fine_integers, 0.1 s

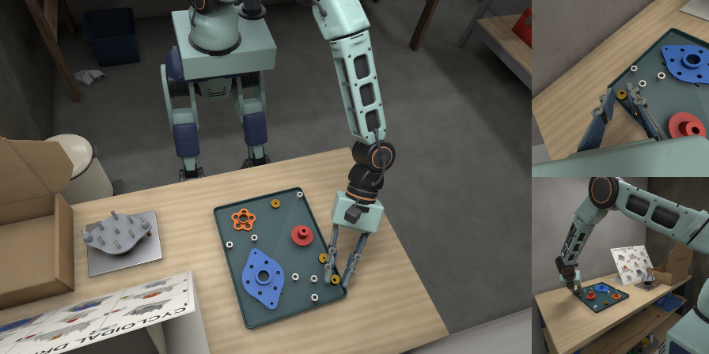R 722 136 40, 60 -32 -73, -48 -88 0, 27. Base. Camera 905 -142 806, -51 21 -83, 27 96 8
72185,13638,3977,26834,-6881,10522,2699,0,0,0

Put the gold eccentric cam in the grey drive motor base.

72184,13638,3877,26835,-6872,10505,5,-1,-8,-1
